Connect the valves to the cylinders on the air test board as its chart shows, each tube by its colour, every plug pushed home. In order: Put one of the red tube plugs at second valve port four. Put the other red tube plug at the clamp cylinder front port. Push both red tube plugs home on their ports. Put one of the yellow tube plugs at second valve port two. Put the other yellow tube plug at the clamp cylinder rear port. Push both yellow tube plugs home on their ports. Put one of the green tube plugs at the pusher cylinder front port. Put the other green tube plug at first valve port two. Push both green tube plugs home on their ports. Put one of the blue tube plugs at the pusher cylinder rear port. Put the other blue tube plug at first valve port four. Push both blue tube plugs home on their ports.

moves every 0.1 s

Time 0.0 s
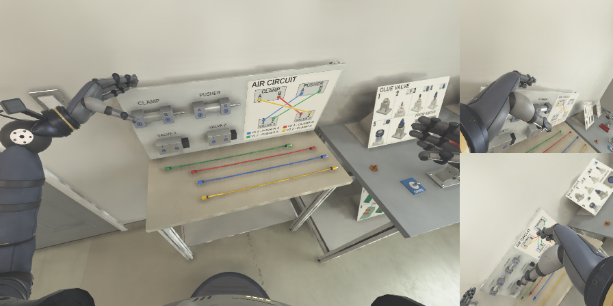C550 R588556303419513557559510580096t515488623i521606624m504606625r487607622l472604602e604613206 L437566349592529527513543411096t515512623i521394624m504394625r487393622l472396602e388609250

hold
B500500498
B500500491
B500500482
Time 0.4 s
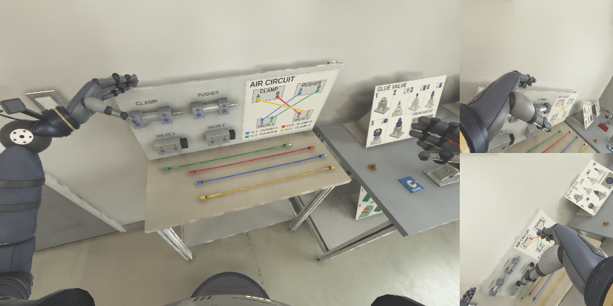C550 R588556303419513557559510581096t515488623i521606624m504606625r487607622l472604602e604613207 L437566349592529527513543411096t515512623i521394624m504394625r487393622l472396602e388609249

B500500472
R501500499 L502500500 B500500464
B500500456
R501500499 B500500449
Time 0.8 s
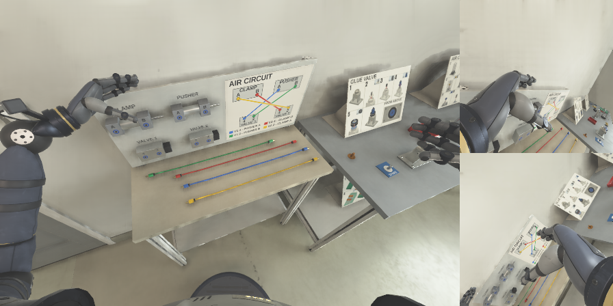C550 R588556303419513557558510581096t515488623i521606624m504606625r487607622l472604602e604613208 L437566349592529527513543411096t515512623i521394624m504394625r487393622l472396602e387609247

B500500442
L501500500 B500500436
R501500500 B500500431
B500500426
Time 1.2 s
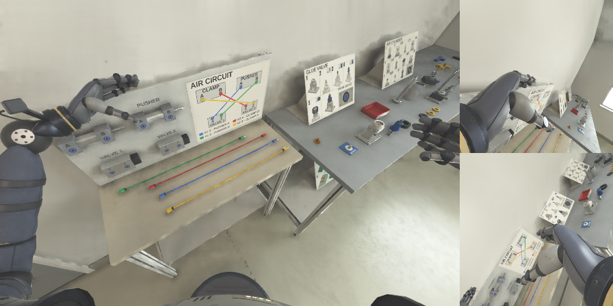C550 R588556303419513557559510580096t515488623i521606624m504606625r487607622l472604602e604613209 L437566349592529527513543411096t515512623i521394624m504394625r487393622l472396602e387610247

B500500423
R500500499 B500500420
L500499500 B500500419
B500500418
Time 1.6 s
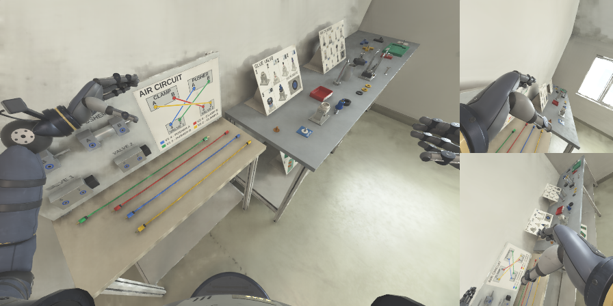C550 R588556303419512557558510581096t515488623i521606624m504606625r487607622l472604602e604613209 L437566349592529527512543411096t515512623i521394624m504394625r487393622l472396602e387609246

L500500500 B500500419
B500500420
B500500422
B500500426
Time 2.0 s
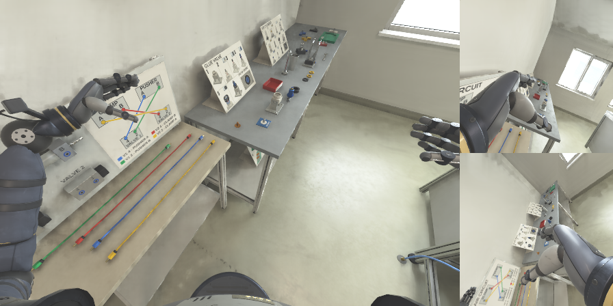C550 R588556303419513557558510581096t515488623i521606624m504606625r487607622l472604602e604613209 L437566349592529527512543411096t515512623i521394624m504394625r487393622l472396602e387609247

B500500430
B500500436
B500500442
B500500449
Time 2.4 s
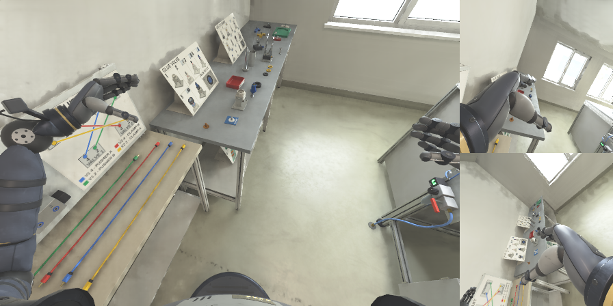C550 R588556303419512557558510580096t515488623i521606624m504606625r487607622l472604602e604613208 L437566349592529527512543411096t515512623i521394624m504394625r487393622l472396602e387609248

B500500456
R499500501 L499500499 B500500464
B500500472
B500500481
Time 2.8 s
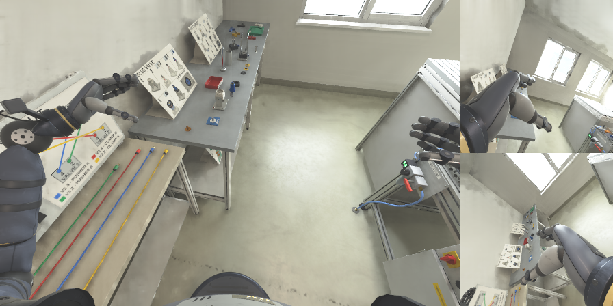C550 R588557303419512557559510580096t515488623i521606624m504606625r487607622l472604602e604613207 L437566349592529527513543411096t515512623i521394624m504394625r487393622l472396602e387609249

L498500500 B500500490
R499499500 B503500497
B510500500
B521500501
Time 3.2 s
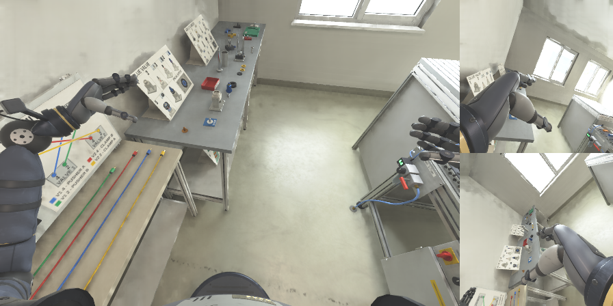C550 R588556303419512557559509581096t515488623i521606624m504606625r487607622l472604602e604613207 L437565349592529527513544411096t515512623i521394624m504394625r487393622l472396602e388610250

B533500501
B543500501
R500502506 B551500501
B558500500
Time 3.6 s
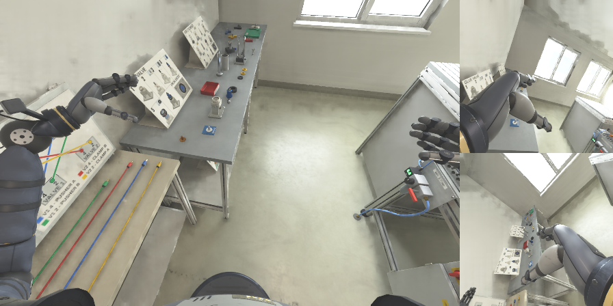C550 R588556303419513557559510580096t515488623i521606624m504606625r487607622l472604602e604613203 L437566349592529527513543411096t515512623i521394624m504394625r487393622l472396602e387609247

B563500500
B565500500
B566500501
B565500501
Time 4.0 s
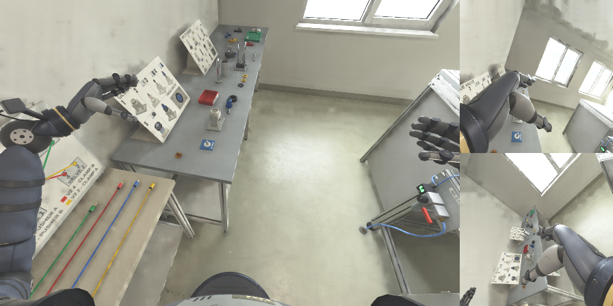C550 R588556303419513557559510580096t515488623i521606624m504606625r487607622l472604602e604613203 L437566349592529527513543411096t515512623i521394624m504394625r487393622l472396602e387609246

R500500500 B561500501
B555500500
B548500500
B539500500
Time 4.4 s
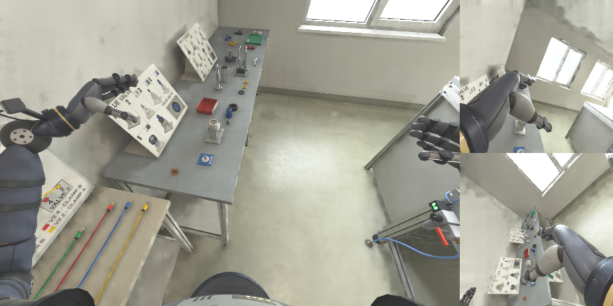C550 R588557303419513557558510581096t515488623i521606624m504606625r487607622l472604602e604613203 L437566349592530527512543411096t515512623i521394624m504394625r487393622l472396602e388609247

B529500500
B518500500
B507500501
B501500504
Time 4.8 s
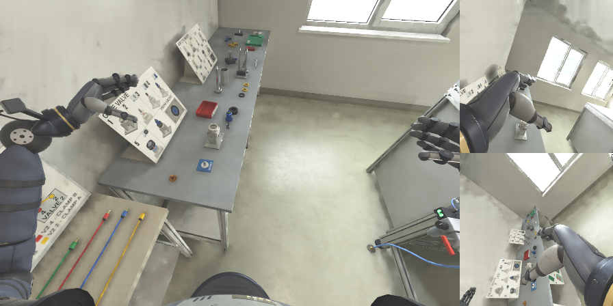C550 R588557303419513557558510581096t515488623i521606624m504606625r487607622l472604602e604613205 L437566349592530527512543411096t515512623i521394624m504394625r487393622l472396602e388609249

B499500511
B499500519
B500500527
L498501501 B500500534
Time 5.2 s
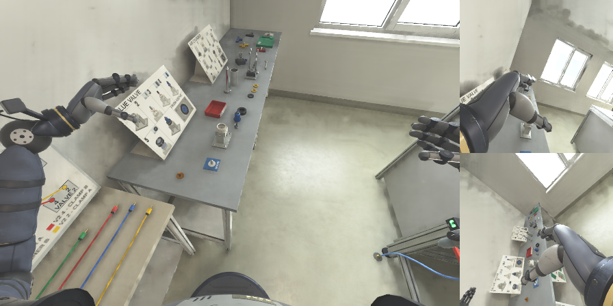C550 R588556303419512557559510580096t515488623i521606624m504606625r487607622l472604602e604613205 L437566349592529527513543411096t515512623i521394624m504394625r487393622l472396602e388609251

R499500502 B500500541
B500500547
B500500552
B500500558
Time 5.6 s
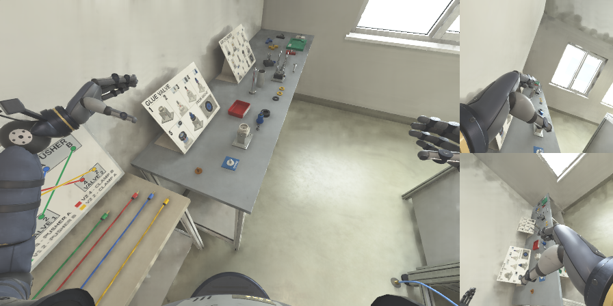C550 R588556303419512557558510581096t515488623i521606624m504606625r487607622l472604602e604613205 L436566348592529527513543411096t515512623i521394624m504394625r487393622l472396602e388609252

B500500563
R499500501 B500500568
L499500500 B500500572
B500500576
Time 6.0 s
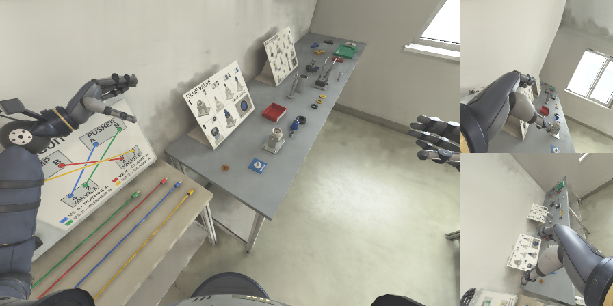C550 R588556303419512557558510581096t515488623i521606624m504606625r487607622l472604602e604613204 L436566348592529527513543411096t515512623i521394624m504394625r487393622l472396602e388609253

L499500499 B500500579
B500500581
B500500583
B500500584
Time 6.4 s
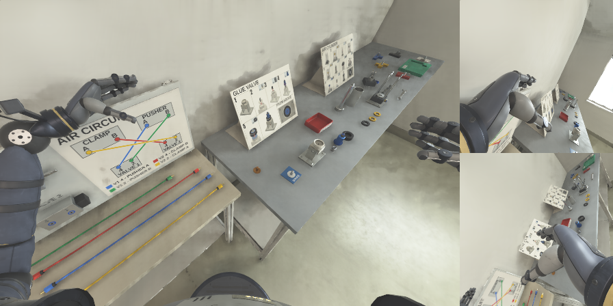C550 R588556303419512557558510581096t515488623i521606624m504606625r487607622l472604602e604613203 L436566348592529527513543411096t515512623i521394624m504394625r487393622l472396602e389609253

B500500584
B500500583
B500500583
B500500581
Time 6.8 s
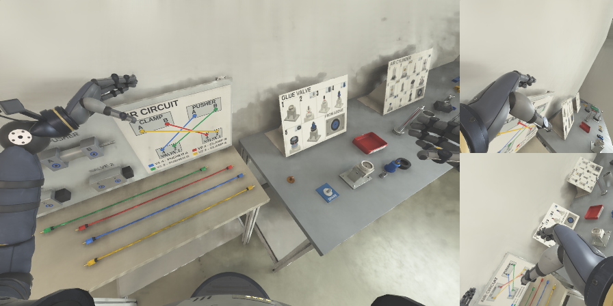C550 R588556303419513557558510581096t515488623i521606624m504606625r487607622l472604602e604613203 L436566348592529527513543411096t515512623i521394624m504394625r487393622l472396602e389610253

B500500578
B500500575
B500500571
B500500567
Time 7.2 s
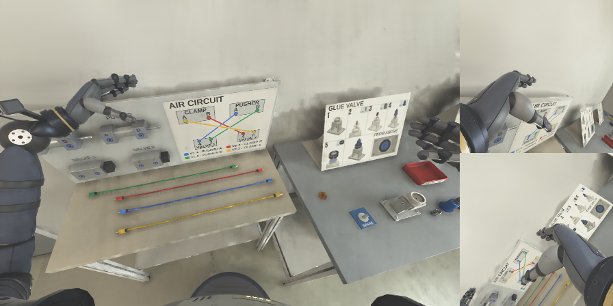C550 R588556303419513557558510581096t515488623i521606624m504606625r487607622l472604602e604613204 L436566348592529527513543411096t515512623i521394624m504394625r487393622l472396602e388610252

B500500562
B500500557
L501500500 B500500551
B500500544
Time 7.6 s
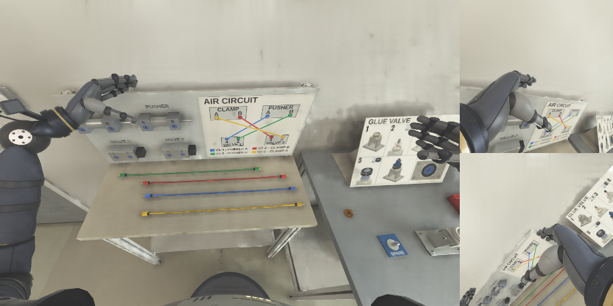C550 R588556303419513557558510581096t515488623i521606624m504606625r487607622l472604602e604613205 L436566348592529527513543411096t515512623i521394624m504394625r487393622l472396602e388610251

R501500499 L501499500 B500500537
B500500531
L501500500 B500500524
B500500517
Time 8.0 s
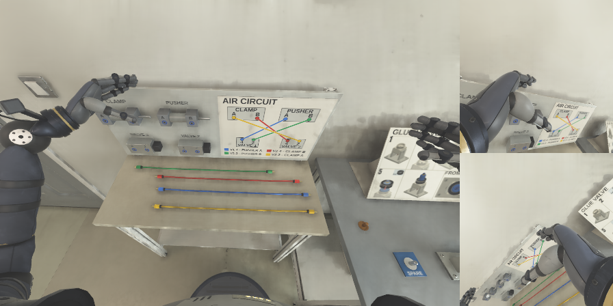C550 R588556303419513557558510581096t515488623i521606624m504606625r487607622l472604602e604613206 L436566349592529527513543411096t515512623i521394624m504394625r487393622l472396602e388609250

R501500499 L502500501 B500500509
hold
hold
hold
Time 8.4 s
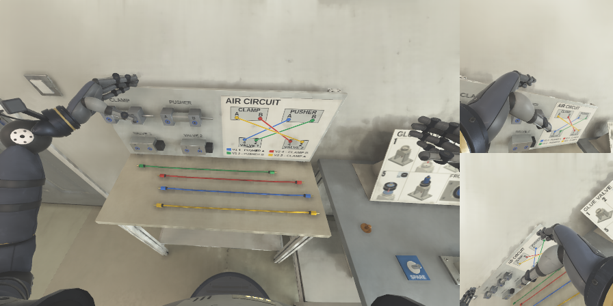C550 R588556303419512557558510581096t515488623i521606624m504606625r487607622l472604602e604613206 L437566349592529527513543411096t515512623i521394624m504394625r487393622l472396602e387609250

hold
hold
R500502500 L500502500
R500508500e500508500 L500508500e500508500
R500516500e501517500 L500516500e500517500
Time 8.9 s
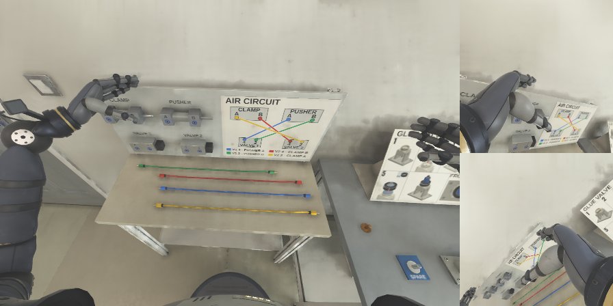C550 R588557303419513557559510581096t515488623i521606624m504606625r487607622l472604602e604613206 L437566349592529527513544411096t515512623i521394624m504394625r487393622l472396602e388610250

R500522500e500522500 L500522500e500522500
R500523500e499522500 L500523500e500522499
R500520500e501521500 L500520500e500521500
R500513500e503515501 L500513500e499515502
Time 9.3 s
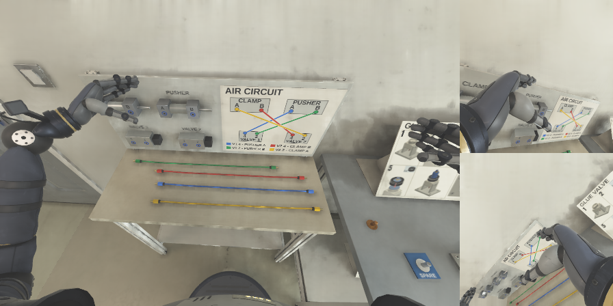C550 R588557303419512557558510581096t515488623i521606624m504606625r487607622l472604602e604613206 L437566349592529527513543411096t515512623i521394624m504394625r487393622l472396602e388610249

R500505500
hold
hold
hold
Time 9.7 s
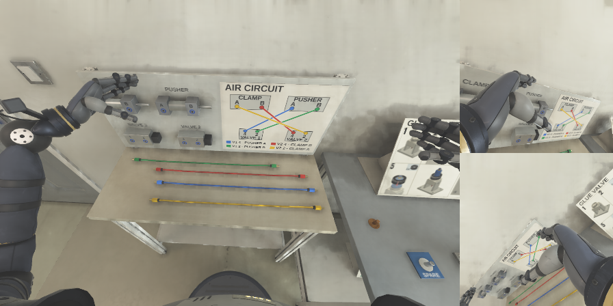C550 R588556303419512557558510581096t515488623i521606624m504606625r487607622l472604602e604613206 L437566349592529527513544411096t515512623i521394624m504394625r487393622l472396602e387609250

hold
hold
Li499500500m500510500r500504501
Li497500500m500534493r500524499l501512505
Li495500500m501555471r501558481l504543504
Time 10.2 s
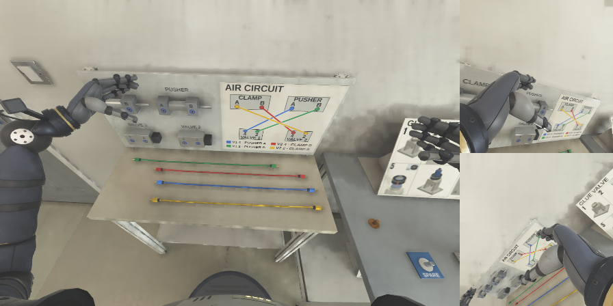C550 R588557303419512557558510581096t515488623i521606624m504606625r487607622l472604602e604613206 L437566349592529527513543411091t515512623i519394624m504417622r487409622l472403606e388609250

Li495500500m502549457r502560455l507563481
Lm502527461r503539450l506551456
Lm501508479l503523458
Lm500502493r501501489l500502475
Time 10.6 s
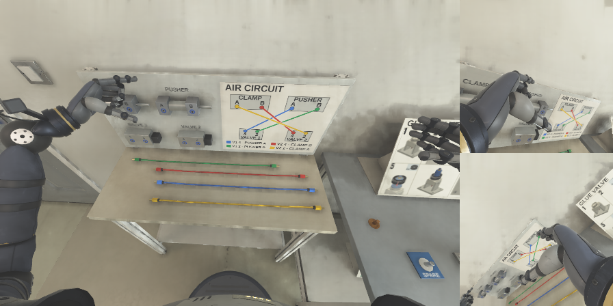C550 R588557303419512557558510581096t515488623i521606624m504606625r487607622l472604602e604613206 L437566349592529527513543411072t515512623i515395624m506456579r490461571l479462566e388609250

Lm500501495r500500498l500499494
Lr500499495l500499496
Ri499500500m500491500r500498500
Ri497500500m500470494r500475500l501490505 Lr500499497
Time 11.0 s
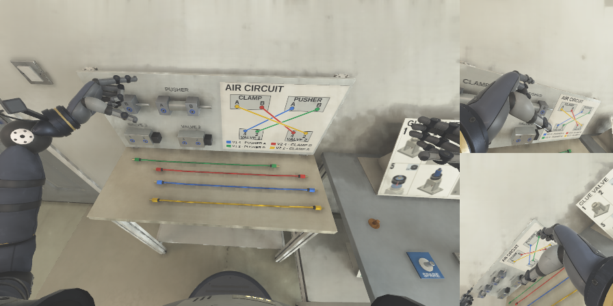C550 R588557303419513557558510581096t515488623i521606624m504601625r487605622l472604602e604613206 L437566349592529527513543411072t515512623i515395624m506457575r490460566l478461560e388609250

Ri495500500m501447474r501445484l504460505 Lr500500499
Ri495500500m502449453r502440459l507438484
Rm502469457r502461446l506447457
Rr502487461l503475456
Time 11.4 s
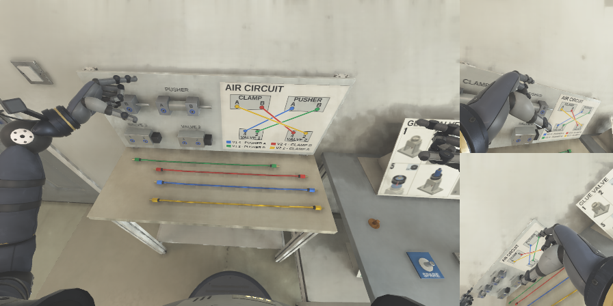C550 R588556303419512557559510580072t515488623i515605624m506544579r489540575l479538577e604613206 L437566349592529527513543411072t515512623i515395624m506457575r490460566l478461560e388609250

Rm501499492l500497472
Rm500500498r500500496l500501493
Rm500500499l501500498
Rr500500499l501500498
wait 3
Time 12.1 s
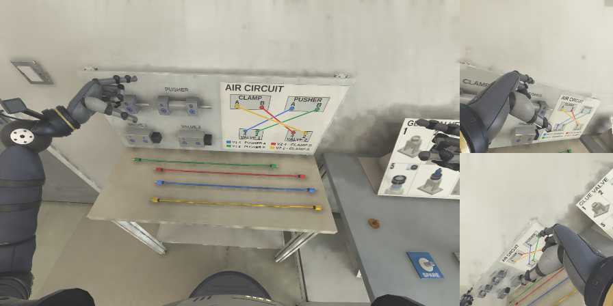C550 R588557303419512557559510581072t515488623i515605624m506544574r490540566l479539560e604613206 L437566349592529527513543411072t515512623i515395624m506457575r490460566l478461560e388609250

hold
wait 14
R497501504496497504500t500502500i500496501 L500505499500498502500t500498500i500504501
R493503509491494509500t500510501i500485501 L501510498500496504500t500490501i500515501
R490505513487491513500t500513501i500483497 L501514498500495505500t500487501i500517497
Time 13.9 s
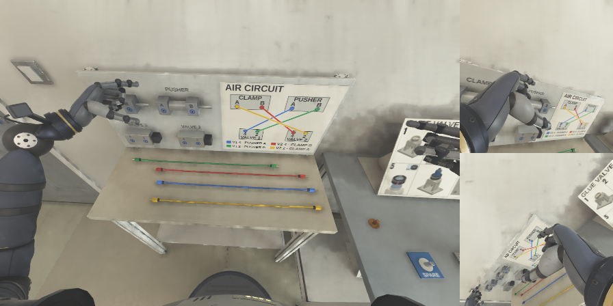C550 R586557306415510551552522582060t515494624i515595625m506544574r490540566l479539560e607611208 L437569348589533531514544411060t515506624i515405625m506457575r490460566l478461560e387610248

R488506516484490515500t500513499i500486494 L501516497501495506500t500487499i500514494
R487507518482490517500t500512493i501487483 L501520497501494507500t500488493i501513483
R486508518480492518500t500513485i501489486 L500522496500493508500t500487485i501511486
R486510517479494519500t500511484i501490490 L500525496500492510500t500489484i501510490
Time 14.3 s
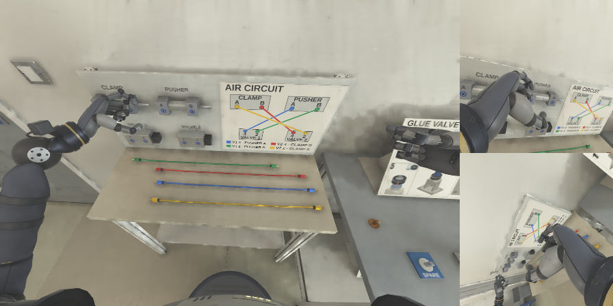C550 R579560313407498538530556577034t516512614i516577609m506544574r490540566l479539560e618602214 L437578347582542539518546413033t516488614i516423609m506457575r490460566l478461560e387611241

R487511517479495519500t501512489i501491498 L500526496500492511500t501488489i501509498
R488511517479497519500t501511495i500495500 L500526496500492512500t501489495i500505500
R489513517478499518500t500504500i500498499 L499526496500492513500t500496500i500502499
R490514517478501518500t501507498i502491497m500500498r500500498l500501498e513483509 L498526496500493513500t501493498i502509497m500500497r500500498l501500498
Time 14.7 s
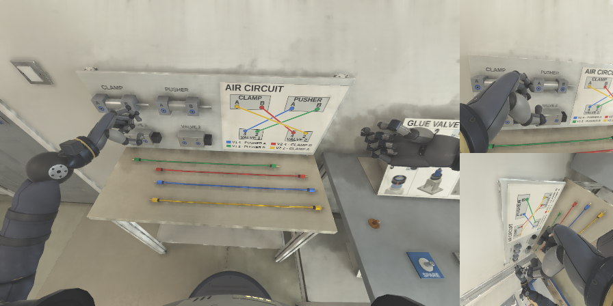C550 R574565320409483537507583555020t516522607i517571607m506544574r490540566l479539560e624595219 L436590346567556549519550416020t516478607i517429607m506457575r490460566l478461560e390613234

R491514517479502519500t500501500i500499500m500500499r500501500l500500499 L497525497499494513500t500499500i500501500m500500499r499500500l501500500
R493515516479504519500m500500501r500500501 L496525499499494513500r500500501
R494516516479505518500t500500501m500500501l500500501 L497525500498494514500t500500501r500500501l500500501
R495517516479507518500t501501500 L497526500497494514500t501499500m500500501
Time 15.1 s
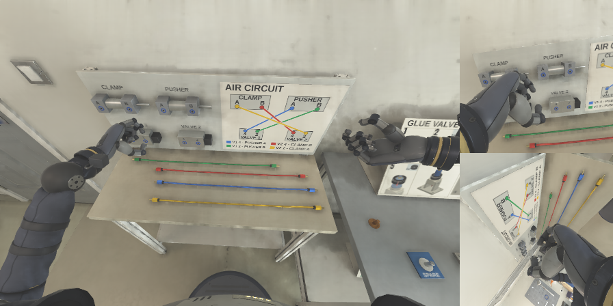C550 R571571328418472550483595526018t517524607i517569608m506544574r490540566l479539559e628590223 L434602346550569552516552416017t517476607i517431608m506457574r490460566l479461560e393616231

R496518516479508519500 L496525501497494513500
R497519514480509519500t500500499 L496524501497495513500
R498518514481510519500 L496524502496495514500
R498518514482510519500 L496524503495495514500
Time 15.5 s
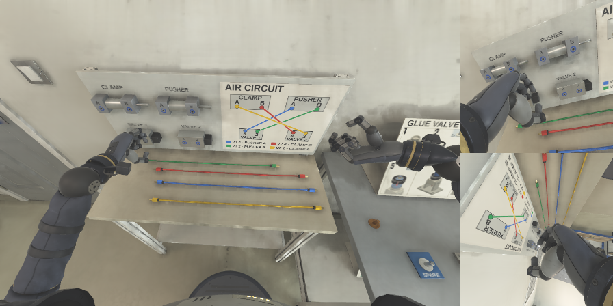C550 R571579335436468569458591502017t517524606i517570608m506544574r490540566l479539560e629589225 L431613346530580552513550415017t517475607i517430608m506457574r490460566l479461560e398620230

R498519513482511519500 L496523504495496513500
R498520512483512520500 L497523504495496513500
R498520511484512520500 L497522504494496514500
R498519511485512520500 L497520504494496513500
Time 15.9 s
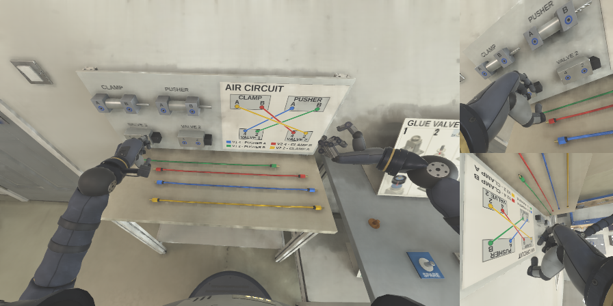C550 R571588341459472587432572491017t517524606i517570608m506544574r490540566l479539560e628591226 L429623348510588546508545411017t517475607i517430608m506457574r490460566l479461560e402622233

R498519510485512520500 L497519505494496513500
R497520509485513521500 L497519506494496513500
R497520507486514521500 L498517506493497513500
R498521505487514521500 L499515505493497513500
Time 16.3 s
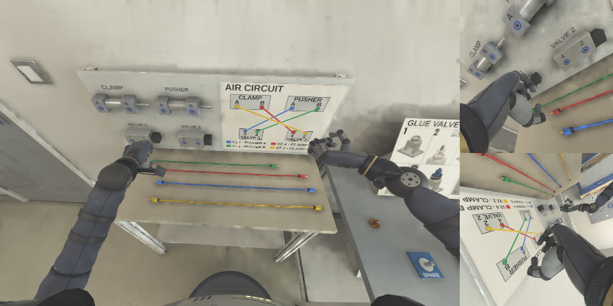C550 R571597346485483597411545494017t517524606i517570608m506544574r490540566l479539560e627593226 L427631350490592537505538407017t517475607i517430608m506457574r490460566l479461560e406624238

R499522504487515521500 L498514505493497513500
R502523503487517519500 L499513506493497513500
R504524501487518518500e519462519 L499511507493497513500
R504526499487518518500 L500508507494497513500
